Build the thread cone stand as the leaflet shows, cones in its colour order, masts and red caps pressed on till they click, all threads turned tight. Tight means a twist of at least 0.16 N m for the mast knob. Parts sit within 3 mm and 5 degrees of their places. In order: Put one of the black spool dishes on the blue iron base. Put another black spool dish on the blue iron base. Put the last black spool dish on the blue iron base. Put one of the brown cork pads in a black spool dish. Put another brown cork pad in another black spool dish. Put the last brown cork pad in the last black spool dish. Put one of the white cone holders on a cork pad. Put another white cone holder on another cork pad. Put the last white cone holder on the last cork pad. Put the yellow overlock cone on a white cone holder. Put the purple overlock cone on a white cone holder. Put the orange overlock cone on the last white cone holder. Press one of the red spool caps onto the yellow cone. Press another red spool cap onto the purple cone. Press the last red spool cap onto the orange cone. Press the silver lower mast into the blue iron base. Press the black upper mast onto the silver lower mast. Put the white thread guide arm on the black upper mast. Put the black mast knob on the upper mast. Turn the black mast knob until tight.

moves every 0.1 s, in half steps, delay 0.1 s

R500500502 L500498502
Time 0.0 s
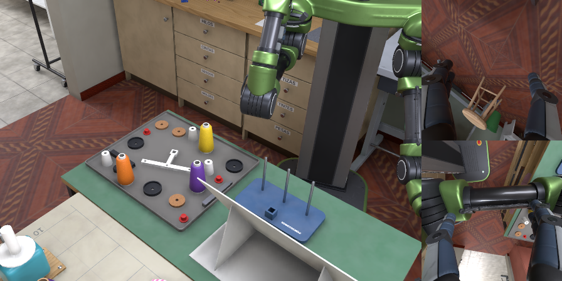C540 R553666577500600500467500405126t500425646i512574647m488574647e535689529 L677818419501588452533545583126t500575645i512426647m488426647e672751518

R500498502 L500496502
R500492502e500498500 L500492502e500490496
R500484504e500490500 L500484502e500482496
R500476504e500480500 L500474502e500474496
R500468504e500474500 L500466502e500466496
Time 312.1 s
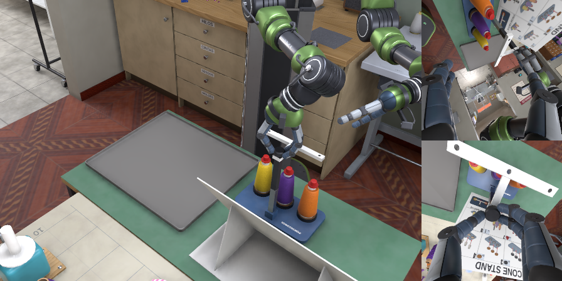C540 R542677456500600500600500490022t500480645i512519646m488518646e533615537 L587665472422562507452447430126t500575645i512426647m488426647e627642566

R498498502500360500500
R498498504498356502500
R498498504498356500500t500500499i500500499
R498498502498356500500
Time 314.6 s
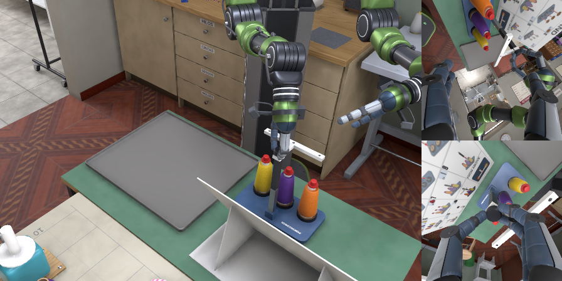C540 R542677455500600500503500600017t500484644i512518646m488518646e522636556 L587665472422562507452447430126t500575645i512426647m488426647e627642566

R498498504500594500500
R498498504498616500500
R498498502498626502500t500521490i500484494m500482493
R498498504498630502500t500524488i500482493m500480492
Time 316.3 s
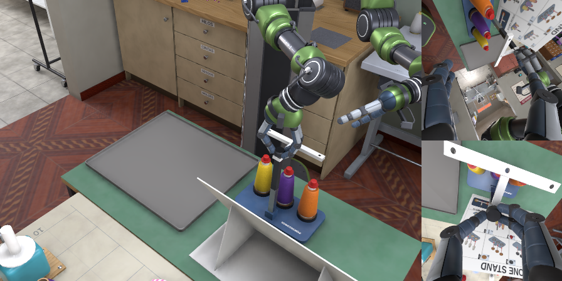C540 R541678456499600500595501469017t500484644i512518646m488517646e533610533 L587665472422562507452447430126t500575645i512426647m488426647e627642566

R500498500500450498500t500499500i500501500m500501500
R500498500500408500500t500498500i500503500m500503500
R500498500500374500500i500503500m500504500
R500498502500360502500t500500499m500503500
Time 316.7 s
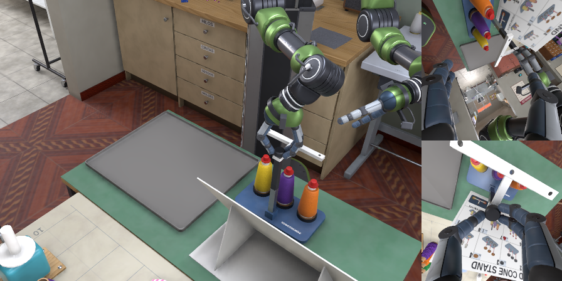C540 R542677456501600500600499499023t500480645i512520646m488519646e532619540 L587665471422562507452447430126t500575645i512426647m488426647e627642566

R498498504498356502500t500500499
R498498504498356500500
R498498502498356500500i500499500
R498498502498358500500
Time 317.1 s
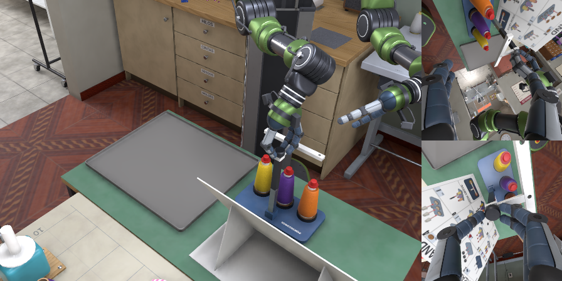C540 R542677456500600501570499572025t500479644i512522646m488521646e527631552 L587665472422562507452447430126t500575645i512426647m488426647e627642566

R498498500498372500500
R498498500496392500500
R500498500498430498500
R498498502498464498500
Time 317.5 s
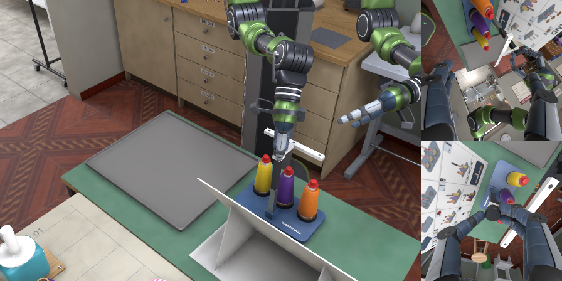C540 R542677455499600500506500600024t500480644i512521646m488521646e522636556 L587665472422562507452447430126t500575645i512426647m488426647e627642566

hold
hold
hold
hold
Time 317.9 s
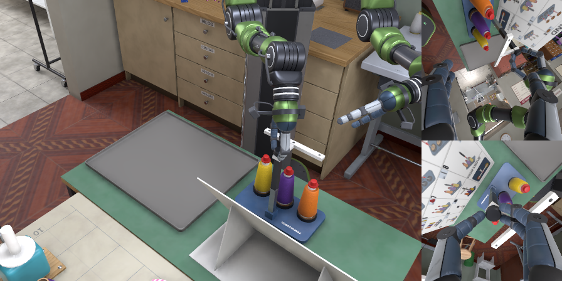C540 R542677455500600500497500600023t500480645i512520646m488520646e522636557 L587665472422562507452447430126t500575645i512426647m488426647e627642566

Rt500502501i500496500m500496500
hold
Rt500502501
Rt500503499i500497499
Rt500515494i500488496m500489496
Rt500525487i500480492m500480492
R500498502500512500500t500527485i500477490m500478490
R498496502500534500500t500527485i500477490m500477490
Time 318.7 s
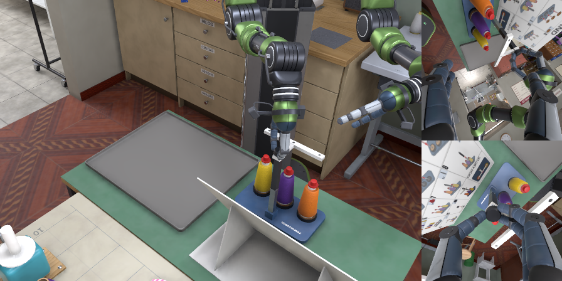C540 R542678456500600500498500600017t500484644i512517646m488518646e522636557 L587665471422562507452447430126t500575645i512426647m488426647e627642566

R498496502500564500500t500526486
R498496502498590500500
R498496502498608500500
R498496502498618502500
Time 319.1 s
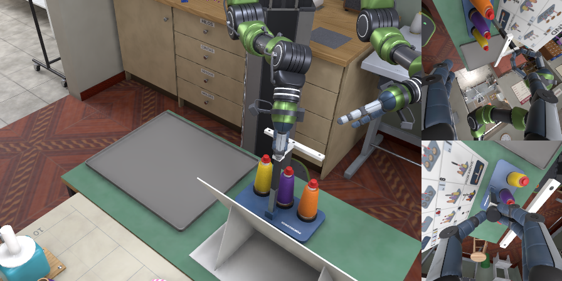C540 R542678456501600501540499592016t500484643i512517646m488517645e525634554 L587665472422562507452447430126t500575645i512426647m488426647e627642566

R498496504498614502500
R498496504498602502500
R498496502498576502500
R500496502500546502500
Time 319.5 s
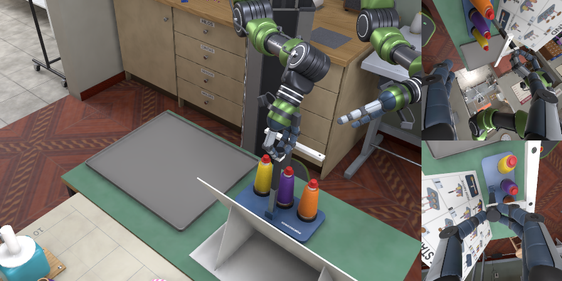C540 R541678456500600500584500555017t500484643i512516645m488519646e529628548 L587665472422562507452447430126t500575645i512426647m488426647e627642566

Ri500480491m500474489
hold
hold
hold
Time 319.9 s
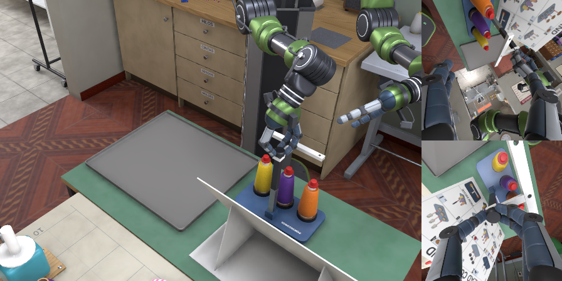C540 R541678456500600500588500547016t500484644i512514645m488519646e530627547 L587665472422562507452447430126t500575645i512426647m488426647e627642566

R502494498498498500500t500514495i500491497m500486496
R502494498498496500500t500499500i500499500m500499500
Rt500499500i500501500m500501500
R502492500t500498500i500502500m500502500
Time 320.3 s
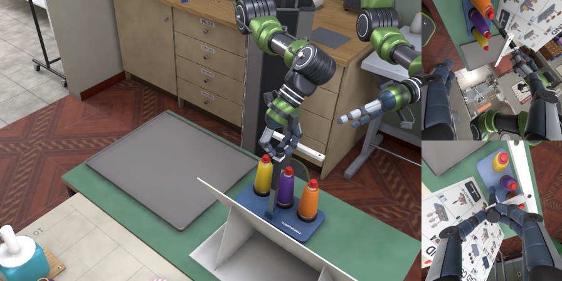C540 R541677456499600500587500549020t500482644i512516646m488521647e530627547 L587665472422562507452447430126t500575645i512426647m488426647e627642566

R502486500500502500500t500497499i500503499m500503499
R504474500500504498500t500492500i500510500m500507500
R502450500t500480501i500520500m500516500
R500426504t500483501i500522500
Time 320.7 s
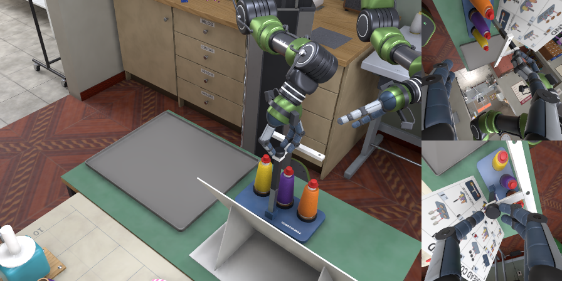C540 R542673455500600500588500547045t500469645i512530646m488531647e530626546 L588666471422562507452447430126t500575645i512426647m488426647e627642566

R498404504t500488501i500513500
R496396504i500504500
R498410504
R498432502
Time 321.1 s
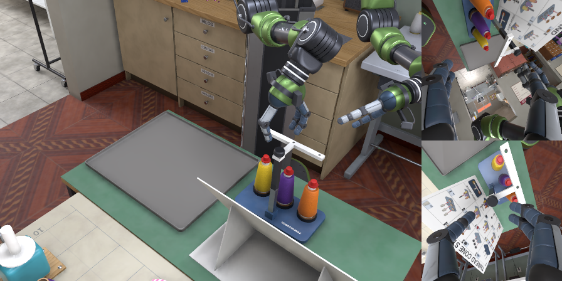C540 R542657456500600499588500547060t500461645i512538646m488538646e531624544 L587665472422562507452447430126t500575645i512426647m488426647e627642566

R498460502
hold
R498492502
hold
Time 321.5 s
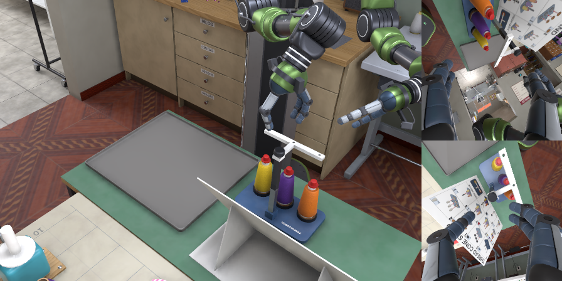C540 R542654456500600500588500547060t500461645i512538646m488538646e531623543 L587665471422562507452447430126t500575645i512426647m488426647e627642566

hold
hold
hold
hold
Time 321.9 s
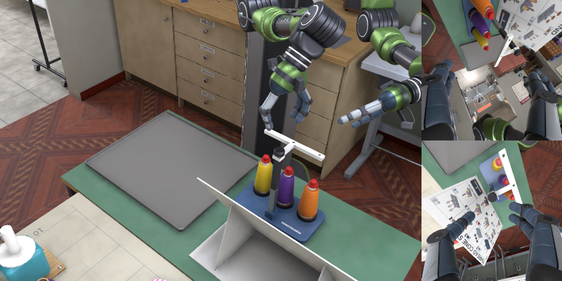C540 R542654456500600500588500547060t500461645i512538646m488538646e531623543 L587665472422562507452447430126t500575645i512426647m488426647e627642566

hold
hold
hold
hold
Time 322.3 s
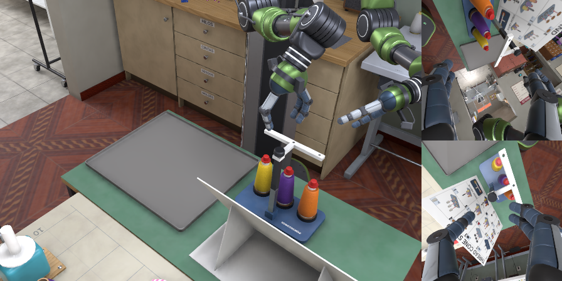C540 R542654456500600500588500547060t500461645i512538646m488538646e531623543 L587665472422562507452447430126t500575645i512426647m488426647e627642566

done
